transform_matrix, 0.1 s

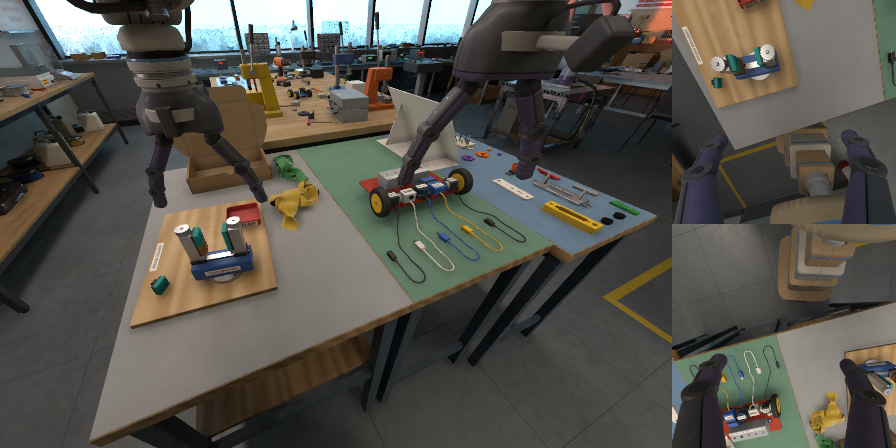R 362 -193 369, 0 0 -100, 0 100 0, 126, tips 0 -74 146, 0 74 147. L 449 145 301, 0 1 -100, 0 -100 -1, 126, tips 0 75 146, 0 -74 147. Base. Head -6 39. Camera 114 -14 504, 77 -7 -63, -10 -100 0
right matrix: -1.000 0.000 -0.001 0.362 0.000 1.000 0.004 -0.193 0.001 0.004 -1.000 0.369; gripper: 0.126; thumb: 0.000 -0.074 0.146; index: 0.000 0.074 0.147
left matrix: 1.000 -0.001 -0.004 0.449 -0.001 -1.000 0.005 0.145 -0.004 -0.005 -1.000 0.301; gripper: 0.126; thumb: 0.000 0.075 0.146; index: 0.000 -0.074 0.147
base: 0.000 0.000 0.000
head: -0.098 0.673

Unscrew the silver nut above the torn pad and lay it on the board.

right matrix: -1.000 0.000 0.001 0.359 0.000 1.000 0.000 -0.188 -0.001 0.000 -1.000 0.371
left matrix: 1.000 -0.001 -0.002 0.445 -0.001 -1.000 0.001 0.149 -0.002 -0.001 -1.000 0.302
base: 0.010 -0.002 0.001
